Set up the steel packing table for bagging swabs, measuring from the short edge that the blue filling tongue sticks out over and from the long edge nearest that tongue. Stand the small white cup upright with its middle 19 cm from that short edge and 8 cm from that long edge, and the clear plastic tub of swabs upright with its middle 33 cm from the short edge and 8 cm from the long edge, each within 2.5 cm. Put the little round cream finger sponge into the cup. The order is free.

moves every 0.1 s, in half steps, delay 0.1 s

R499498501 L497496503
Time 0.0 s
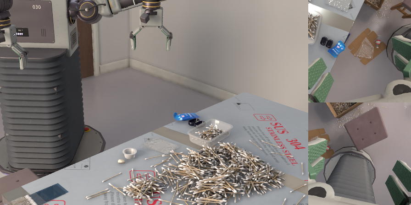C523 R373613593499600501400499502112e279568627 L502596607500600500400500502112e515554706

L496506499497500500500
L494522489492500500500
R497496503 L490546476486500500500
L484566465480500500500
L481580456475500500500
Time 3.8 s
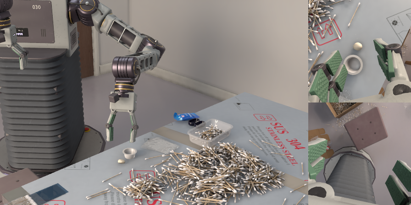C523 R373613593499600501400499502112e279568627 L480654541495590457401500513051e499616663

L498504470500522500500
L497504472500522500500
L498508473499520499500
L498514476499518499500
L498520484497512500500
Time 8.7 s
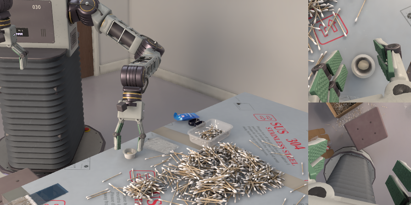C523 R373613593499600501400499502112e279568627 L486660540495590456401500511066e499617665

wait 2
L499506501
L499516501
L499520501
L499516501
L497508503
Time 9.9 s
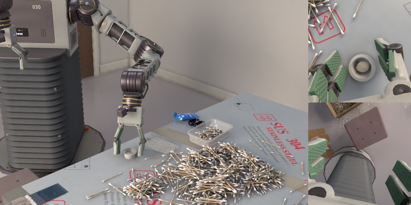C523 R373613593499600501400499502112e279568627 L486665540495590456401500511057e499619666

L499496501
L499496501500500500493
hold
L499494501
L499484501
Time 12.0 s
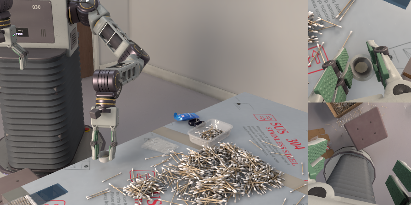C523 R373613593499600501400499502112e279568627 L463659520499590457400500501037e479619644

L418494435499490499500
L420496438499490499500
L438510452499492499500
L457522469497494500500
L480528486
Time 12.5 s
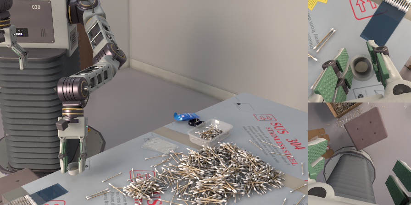C523 R373613593499600501400499502112e279568627 L446661506503590457400500494037e461614632

L494524497
L500514503
L499502504500500500525
hold
hold
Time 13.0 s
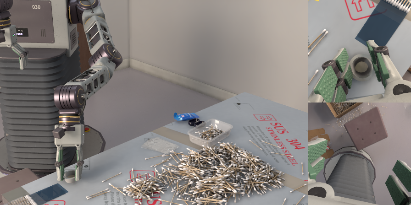C523 R373613593499600501400499502112e279568627 L444665505503590456400500493049e457615630

hold
hold
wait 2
L499476510
L499456518e523492506
L503436531
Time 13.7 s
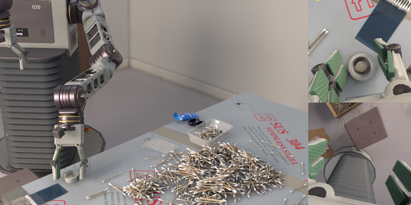C523 R373613593499600501400499502112e279568627 L444663506503590456400500493063e460615631

L510426541500502500540
L536436549500508500540
L564458558501514499540
L584476560503518500532
L591486559501518501500
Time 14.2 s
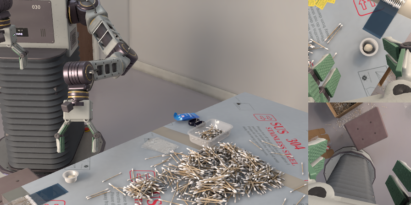C523 R373613593499600501400499502112e279568627 L451649517501589455400501499099e474615639

L594492559500518500500
L594494559501518499500
L595492560501518499500
L595492560500520500500
L595492560500520500500
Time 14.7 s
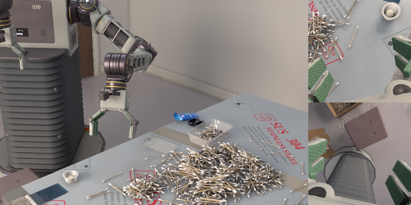C523 R373613593499600501400499502112e279568627 L479647534493590456402502518112e496615659

L594492559501518499500
L594490559501518499500e541472549
L592492560501518499500
L592492560500518500500
L591492559500518500500
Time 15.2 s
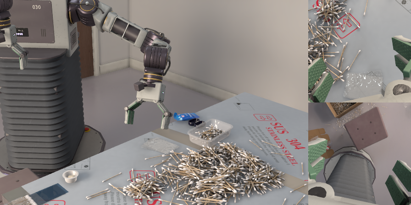C523 R373613593499600501400499502112e279568627 L505645549486590458406502535112e508608675

L592492557501518499500
L594494559501518499500
L592494560500518500500
L592496560500516500500
L591500559501516499500
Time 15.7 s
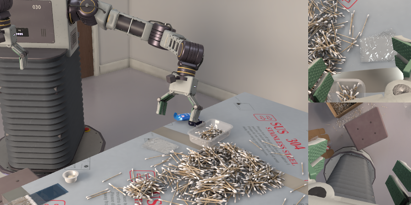C523 R373613593499600501400499502112e279568627 L531644565479589460414503551112e514601685

L591504559501516499500
L589506560500516497500
L589508560500514497500
L587508558501512499500
L581510552501512499500
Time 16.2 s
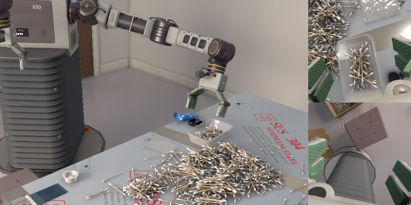C523 R373613593499600501400499502112e279568627 L556646580474590464423503563112e514600684

L562508542501510499500
L540504528500506497500
L517500514
hold
L497496503501500499500
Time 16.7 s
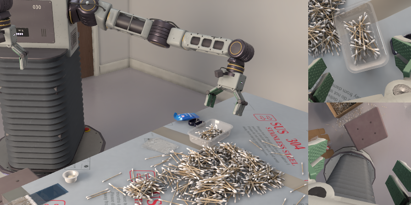C523 R373613593499600501400499502112e279568627 L569649588472590465427504568112e512599678

hold
hold
hold
hold
L493496504
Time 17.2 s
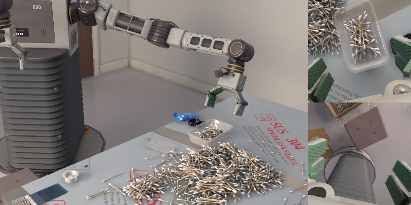C523 R373613593499600501400499502112e279568627 L569649588472590466427504568112e512599678

L492494506
hold
hold
L497496503
hold
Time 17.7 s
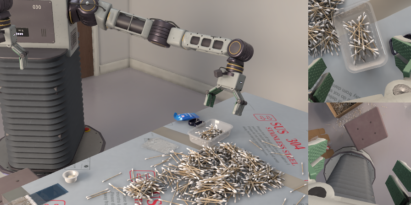C523 R373613593499600501400499502112e279568627 L569648588472590466427504568112e512599679

L491500497
L482506490501498501500
L469516478
L459524465503496503500
L457528463503496503500
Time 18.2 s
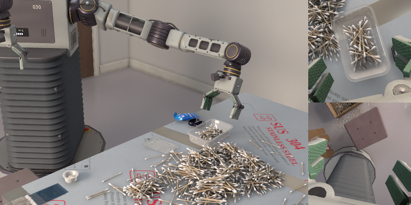C523 R373613593499600501400499502112e279568627 L564652584472590466426502567112e512601678

L464530470501496501500
L476532482
L483530489
L489526494
L491524494
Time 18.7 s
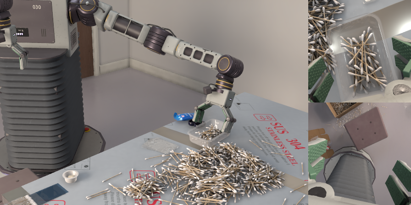C523 R373613593499600501400499502112e279568627 L557662577472590467425500566112e508606673

L491518497
L494506500
L497496503
hold
L497494503500500500475
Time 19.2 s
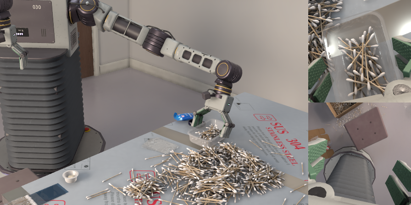C523 R373613593499600501400499502112e279568627 L557665576472590467425500566112e507607672

L497496503
hold
hold
hold
hold
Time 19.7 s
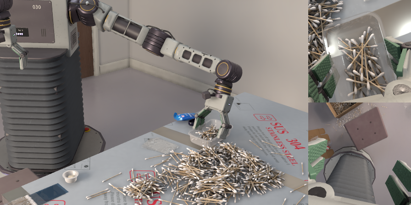C523 R373613593499600501400499502112e279568627 L557665576472590467425500566091e507607672

L496492504
L496482504500500500493
L497470503500500500504
L497458503
L497458503
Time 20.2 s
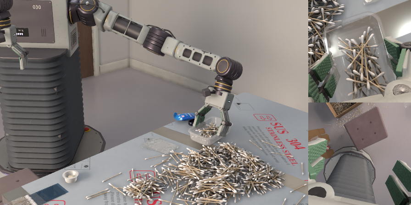C523 R373613593499600501400499502112e279568627 L557661576471590467425500566091e508606673

L499464504
L497474503e501486496
hold
hold
hold
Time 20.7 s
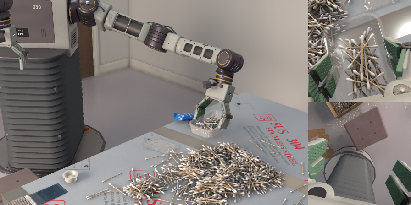C523 R373613593499600501400499502112e279568627 L557655576471590467425500566091e509603674

hold
L480494500
L458494497
L435496495500502500500
L419496491499504501500
L407496486
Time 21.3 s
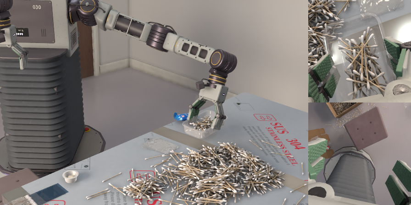C523 R373613593499600501400499502112e279568627 L546655574472590468425500566091e512604682

L404494484499504501500
L405494476
L408496471499504501500
L408496465
L409496461499502501500
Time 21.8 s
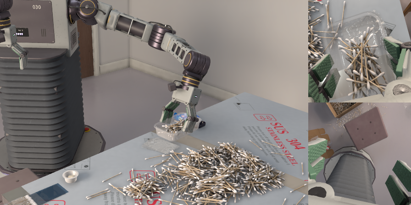C523 R373613593499600501400499502112e279568627 L521655568470590468427500569091e512606683

L412496455500504500500
L416496451
L418496447500502500500
L420496444499502501500
L422496442
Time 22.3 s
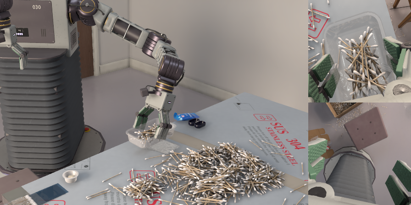C523 R373613593499600501400499502112e279568627 L498655554469590469429500570091e504614670

L422498442499502499500
L420498441
L422498442499502499500e453502437
L426502444
L435506449497502500500
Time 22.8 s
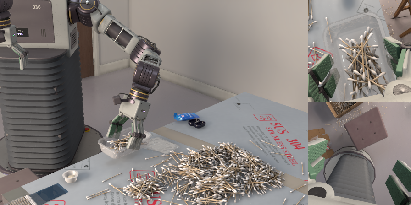C523 R373613593499600501400499502112e279568627 L479656539468590470430499572091e494616657

L452520466
L474532483
L490532496
L496524501500500500500
L500512503
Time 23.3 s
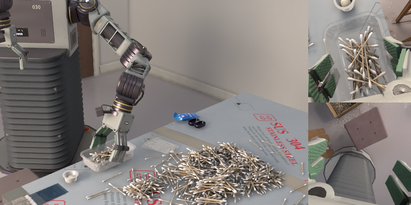C523 R373613593499600501400499502112e279568627 L468664531468590470431500573091e485619649

L500502503500500500521
hold
hold
hold
hold
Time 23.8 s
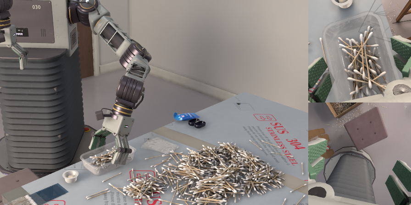C523 R373613593499600501400499502112e279568627 L468665531468590470431500573112e485619649

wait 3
L501496501
hold
L499494501
hold
hold
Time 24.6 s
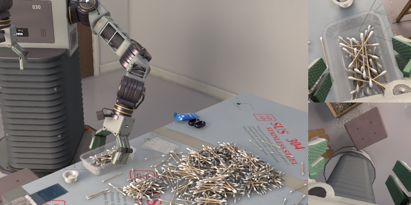C523 R373613593499600501400499502112e279568627 L469665531468590470431500573112e485619649

L503478506
L507456510
L513436518
L517428528
L529424545
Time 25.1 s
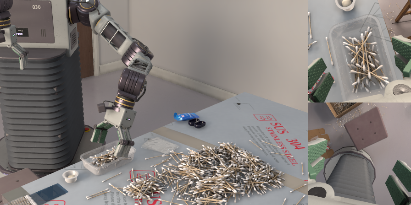C523 R373613593499600501400499502112e279568627 L471655533468590469431500572112e490616652

L534424562
L536428569
L536432566
L529448554
L520464539
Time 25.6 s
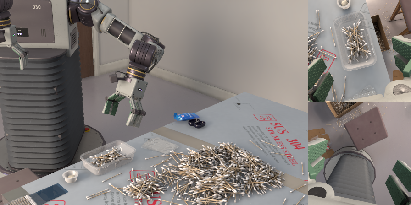C523 R373613593499600501400499502112e279568627 L480637549469590469431501572112e502611665

L507480521
hold
hold
hold
hold
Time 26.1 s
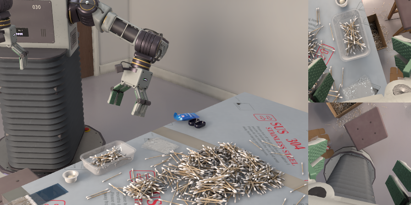C523 R373613593499600501400499502112e279568627 L482634553468590470431500573112e504610667

hold
hold
L499496501
hold
hold
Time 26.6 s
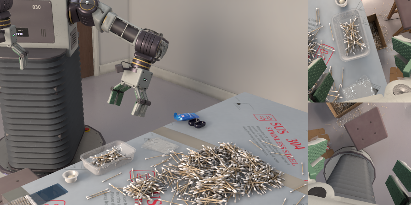C523 R373613593499600501400499502112e279568627 L482634553468590470431500573112e504610667

hold
hold
hold
hold
hold
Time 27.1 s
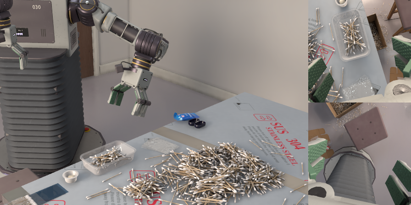C523 R373613593499600501400499502112e279568627 L482634553468590470431500573112e504610667

done
